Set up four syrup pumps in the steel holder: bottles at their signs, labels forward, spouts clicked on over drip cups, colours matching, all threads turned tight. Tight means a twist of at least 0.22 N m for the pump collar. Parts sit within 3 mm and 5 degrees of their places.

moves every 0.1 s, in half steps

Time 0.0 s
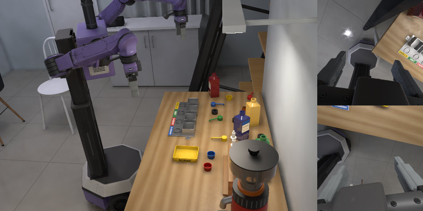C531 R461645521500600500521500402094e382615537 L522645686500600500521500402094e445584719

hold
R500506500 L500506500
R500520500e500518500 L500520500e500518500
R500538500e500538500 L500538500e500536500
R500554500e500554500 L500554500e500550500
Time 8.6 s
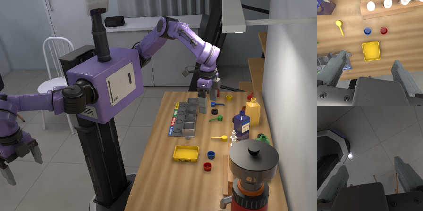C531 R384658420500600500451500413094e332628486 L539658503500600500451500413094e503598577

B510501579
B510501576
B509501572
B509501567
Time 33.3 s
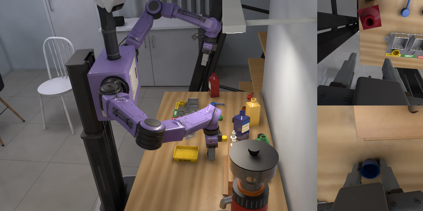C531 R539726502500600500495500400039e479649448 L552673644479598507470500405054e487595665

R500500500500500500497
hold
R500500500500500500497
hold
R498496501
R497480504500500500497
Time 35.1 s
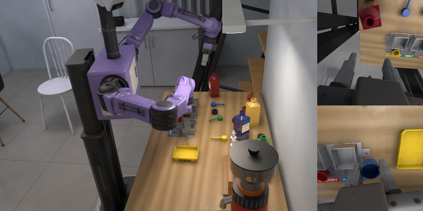C531 R514708540500600500495500400035e494639460 L552673644479598507470500405054e487594665

R428520608e563506589
R444538585e551514577
R459556558e535532554
R479568530
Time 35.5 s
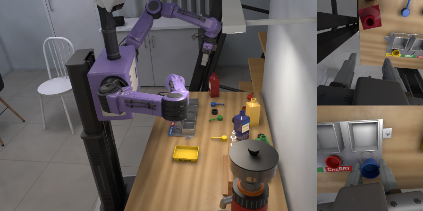C531 R504713555500600499495499400035e503640473 L552673644479598506470500405054e487594665

R491568513
R497550504
hold
hold
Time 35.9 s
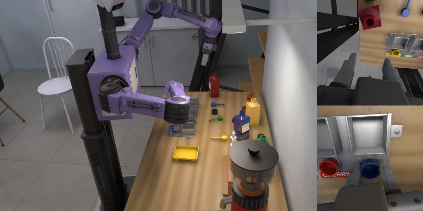C531 R503722557500600500495500400035e504646475 L552673644479598507470500405054e487594665

hold
hold
R500504500
R500506500
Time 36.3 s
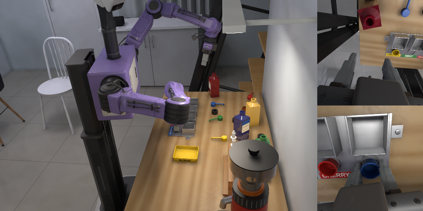C531 R503722557500600500495500400035e504646475 L552673644479598507470500405054e487594665

R500510500
R500510500
R500512500
R500512500
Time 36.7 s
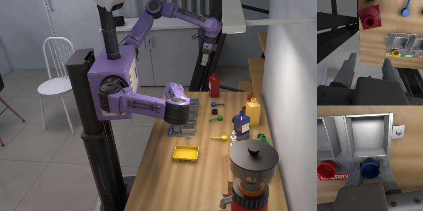C531 R503724557500600500495500400035e504647476 L552673644479598506470500405054e487594665

R500510500
R500510500
Re499510498
hold
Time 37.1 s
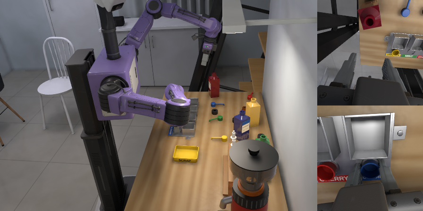C531 R503725557500600500495500400035e504648476 L552673644479598506470500405054e487594665

hold
hold
hold
R500502500500500500518
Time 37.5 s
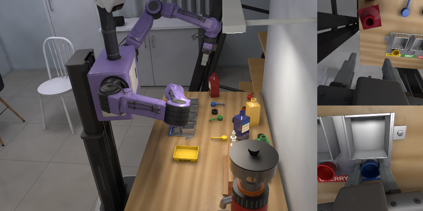C531 R503725557500600500495500400038e504648476 L552673644479598506470500405054e487595665

hold
hold
hold
R499496498
R503474496500498500500
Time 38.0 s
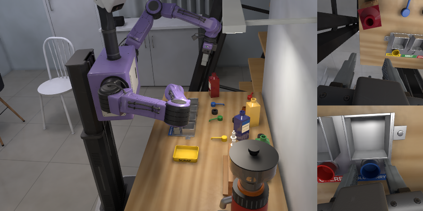C531 R503725557500600500495500400053e504648476 L552673644479598506470500405054e487595665

R508448489499496498500
R524418473501492497500e481454465
R540398454500488496500e468446449
R552386437500484496500e456444437
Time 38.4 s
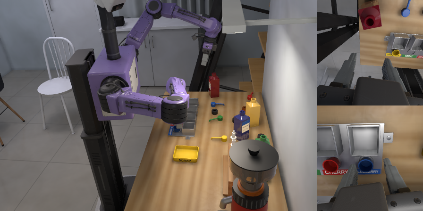C531 R506715553501600500499500400053e502642471 L552673644479598506470500405054e487595665

R557382430499482494500e450446433
R560380426499482494500e445452433
R563382425499480494500
R568388420499480494500
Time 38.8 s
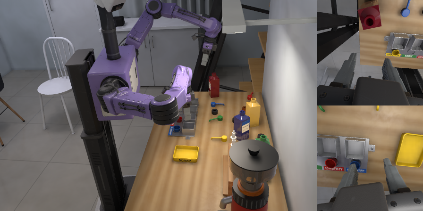C531 R517693540505600501510500401053e493634460 L552673644479598506470500405054e487594665

R572394414499480494500
R577406407499482494500e447482455
R581418401501482493500e452496461
R587434395501482493500e458508465
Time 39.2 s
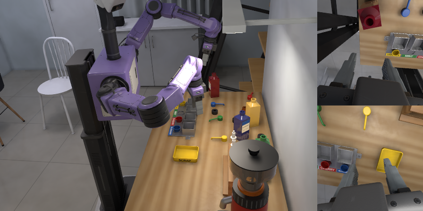C531 R530679526508600502521500402053e485630453 L551673644479598506470500405054e487595665

R592450391501480493500e466512472
R594466387500480496500e473514477
R595480385500480496500e480522481
R596490382501482493500
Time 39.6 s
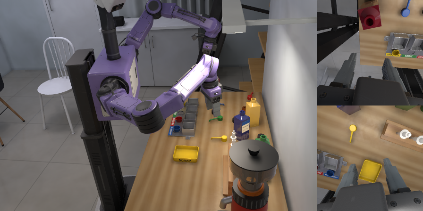C531 R543673510511599504530501405053e480632449 L552673644479598506470500405054e487595665

R598498381501482493500
R598500381501482493500
R598500381501482493500
R598502381501482493500e522516514
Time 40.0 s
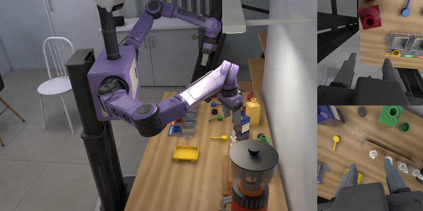C531 R561672489513599507541501409053e480635448 L552673644479598507470500405054e487594665

R599506383501482493500e530516521
R597518384501482493500e540520527
R595530389503482492500e545520534
R584558399503482492500e546526535
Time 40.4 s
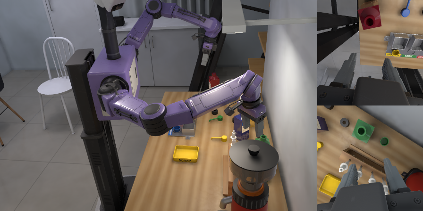C531 R576675471516598511550501414053e485638452 L552673644479598507470500405054e487594665

R572586414501480493500e544540536
R551616440501480493500
R534634465501482493500
R518648487503482492500
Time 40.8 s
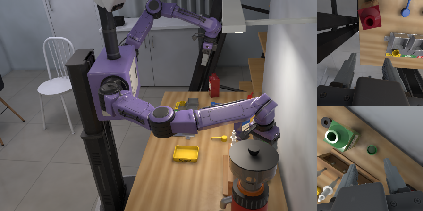C531 R584692461517598514560501420053e491644457 L552673644479598506470500405054e487594665

R511648499503482492500
R507632505502484495500
R506606508502488495500e508548512
R506568508501492497500
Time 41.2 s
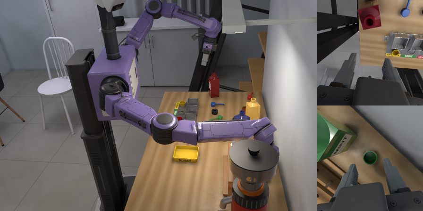C531 R586711462519597517566500425053e492652459 L552673644479598507470500405054e487594665

hold
R502512504
hold
hold
hold
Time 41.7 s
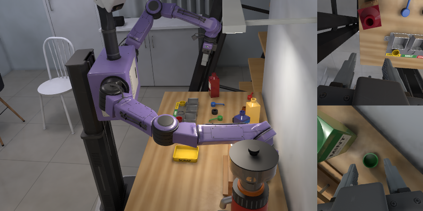C531 R586715462519597517567500426053e492655460 L552673644479598507470500405054e487595665

R504518503
R507536505500500500497
R509548509
R512548510500500500497
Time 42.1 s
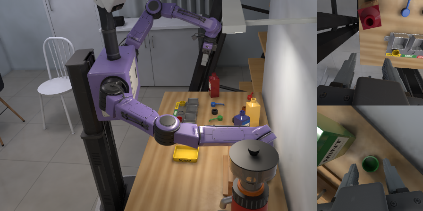C531 R587719463519597518567500426050e494656461 L552673644479598507470500405054e487595665

R508540507
R505530506500500500497
hold
R501508502499500498497
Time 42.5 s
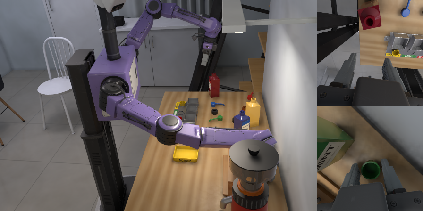C531 R588725464519597518567500426042e495658464 L552673644479598507470500405054e487595665

hold
R500502500500500500497
hold
R501500502500500500497
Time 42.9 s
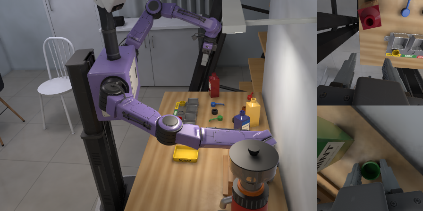C531 R588726464519597517567500426036e495658464 L552673644479598507470500405054e487595665

hold
R500500500500500500497
hold
R500494500500500500497
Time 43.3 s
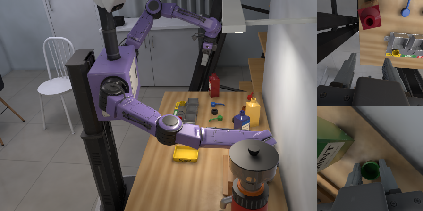C531 R588726464519597517567500426036e495658465 L552673644479598507470500405054e487595665

R500472500
R500442500
R500406500500498500500e489468481
R498380501500496500500
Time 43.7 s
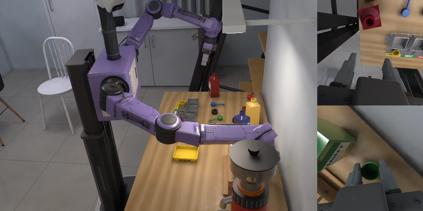C531 R588716464519597517568500426035e495655462 L552673644479598507470500405054e487595665

R498364501500494500500
R495358507500490500500
R485362525500488500500
R473374549500486500500e481458480
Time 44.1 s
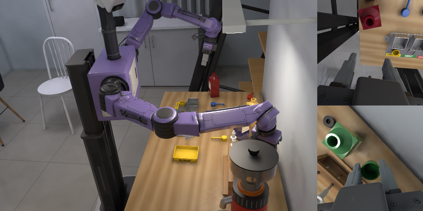C531 R587694466519597518571500430035e493647460 L552673644479598507470500405054e487595665

R457398576501484502500e473472471
R443424599501482502500e470482470
R435450614501478502500e470490470
R432472624501476502500
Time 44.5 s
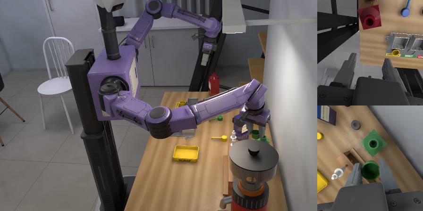C531 R580682479517597520577499436035e489643455 L552673644479598507470500405054e487594665

R428488631501474502500
R426496632501472502500
R426500632501470502500e496502495
R426502632503468501500e500506500
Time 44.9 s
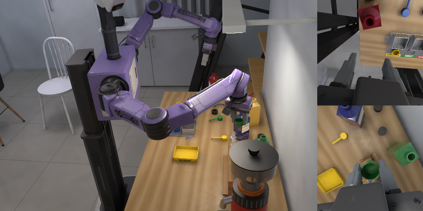C531 R567680502513597522587499450035e486642452 L552673644479598506470500405054e487594665

R424502632503466501500e511508508
R425502634501466502500
R425502634501464502500
R426502632501462502500
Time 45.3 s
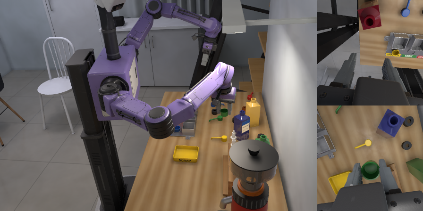C531 R555680523509597524594500467035e488643454 L552673644479598507470500405054e487595665

R426500632500458500500e534502533
R425500630500458500500e541506542
R425500630501456502500
R427500629503454501500
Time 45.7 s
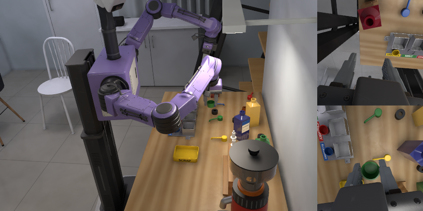C531 R543680544503597525600500490035e494643461 L552673644479598507470500405054e487594665

R427500629503452501500
R424500628502450499500e549500574
R424500628500450500500e551506582
R424500628500448500500e550508594
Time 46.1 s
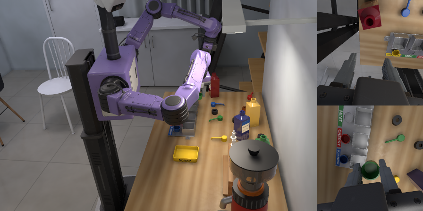C531 R533681562497597525599500514035e502642472 L552673644479598507470500405054e487594665

R426502627500446500500
R426506627500444500500
R427516624501444502500e534514610
R427530620503442501500e526526614
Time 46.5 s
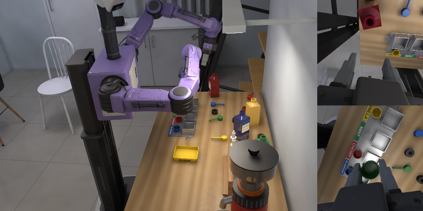C531 R521681582489597522590500544035e509643489 L552673644479598507470500405054e487594665

R434556608503440501500e517550608
R445582589502438499500e507566597
R461610561502436499500e497582577
R476628534502436499500e489590554
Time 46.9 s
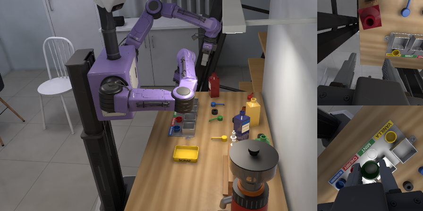C531 R511695598481597517567501574035e511652505 L552673644479598506470500405054e487594665

R486638513502436499500e483592537
R494636501502438499500e478588528
R496618497500446500500e478574524
R498590496500456500500
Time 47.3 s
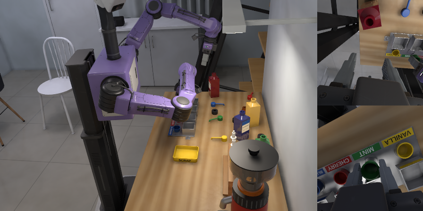C531 R510716599476597510539500592035e508666511 L552673644479598507470500405054e487595665

R498556496500472500500
R499528498
hold
hold
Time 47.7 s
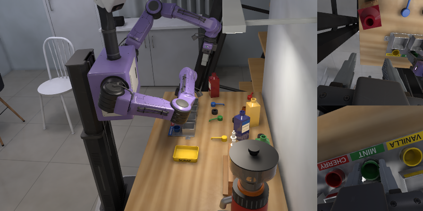C531 R510721599475597508530500595035e506669512 L552673644479598506470500405054e487595665

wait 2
R500502500
R500506500501500497500
R500508500
R500510500
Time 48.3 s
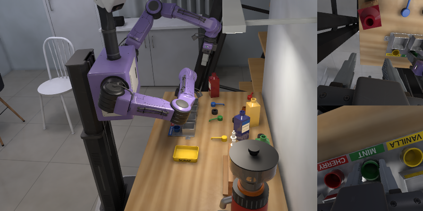C531 R510722599476597508530500595035e506670512 L552673644479598506470500405054e487595665

R500510500
R500512500
R500510500
R500510500
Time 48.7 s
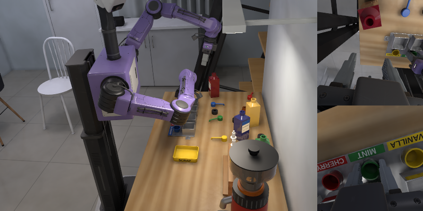C531 R510723599476597508530500595035e506671512 L552673644479598506470500405054e487595665

hold
hold
hold
hold
R500500500500500500518
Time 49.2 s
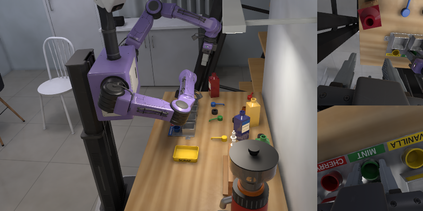C531 R510724599476597508530500595035e506671512 L552673644479598506470500405054e487595665

hold
hold
hold
R503486496
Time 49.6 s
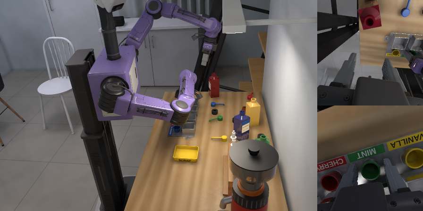C531 R510724599476597508530500595053e506671512 L552673644479598506470500405054e487595665

R512462492e506482495
R524432481499500498497e514464487
R538406468497500495500e519446480
R550390456497498493497e521434470
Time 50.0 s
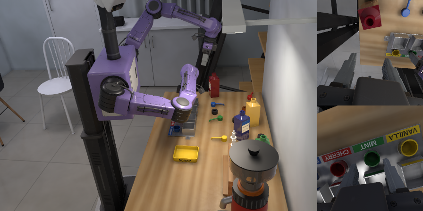C531 R514714596478597507530500595048e508666510 L552673644479598506470500405054e487594665

R557382448497498493500
R561382443498498492500
R566384439498498492500e512422461
R570390433496498491500e507424459
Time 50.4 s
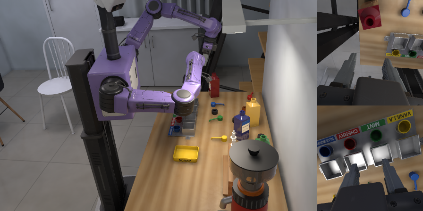C531 R524695587482598506529499596048e511654504 L552673644479598506470500405054e487595665

R577400425496498491500e502432459
R585414419496498491497e500442458
R592430411496498491497e496458460
R599448405497498493500
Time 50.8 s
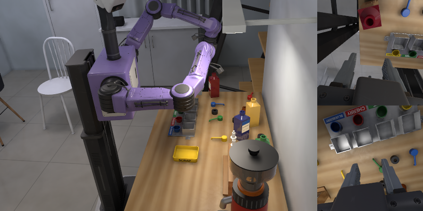C531 R538681574487599504528500596045e511644497 L552673644479598506470500405054e487595665

R601464402497498490500
R604478398497498490500
R606488397497498490500e496506473
R608494397496498491500
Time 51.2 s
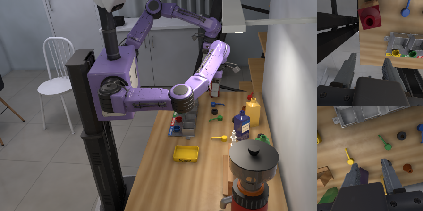C531 R555677558492600503527499596045e510642492 L552673644479598506470500405054e487595665

R608502397496498491500
R608506397496498491500
R606512397497498490500e501516506 Le500500500
R592522411497498490500
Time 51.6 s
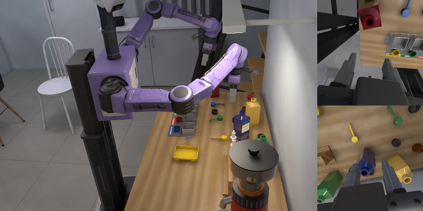C531 R572678541497600501526500597045e509644491 L552673644479598506470500405054e487595665

R571534430
R547534455497498493500
R524524477
hold
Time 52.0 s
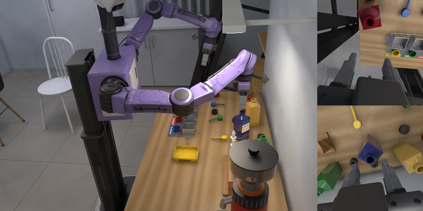C531 R580683534500600500525500597045e510647492 L552673644479598506470500405054e487595665

hold
R500502500
hold
R500504500
R500520500500502500500
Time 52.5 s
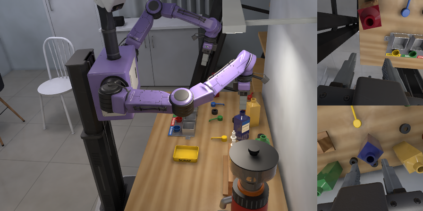C531 R580683534500600500525500597045e510647492 L552673644479598506470500405054e487595665

R501538502
R500552500
R500554500e497534499
R500546500
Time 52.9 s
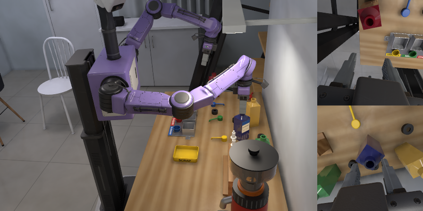C531 R580690534500600500526500597045e509650492 L552673644479598506470500405054e487595665

R498534501
hold
R500510500500500500460
R500504500500500500460
